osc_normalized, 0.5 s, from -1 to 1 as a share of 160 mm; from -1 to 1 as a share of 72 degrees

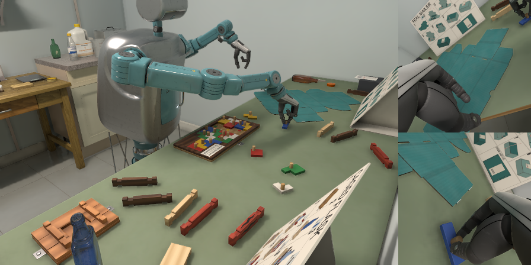R 647 127 812, 0 -1 -100, 88 48 0, 1, tips 15 34 124, 16 57 126, 7 44 70. L 381 440 974, 0 0 -100, -100 0 0, 12, tips 15 -27 125, 15 -66 126, 6 -44 74. Base. Camera 657 -1071 1310, -30 85 -43, 95 32 -3

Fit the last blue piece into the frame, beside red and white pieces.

[-0.310, -0.225, 0.251, 0.003, -0.001, 0.264, 1.00, 0.000, 0.000, 0.000, 0.000, 0.000, 0.000, 0.000, 0.000, -0.009, 0.000, 0.000, 0.000, 0.000, 0.000, 0.000, 0.73, 0.000, 0.000, 0.000, 0.000, 0.000, 0.000, 0.000, 0.000, 0.000, 0.000, 0.000, 0.000]
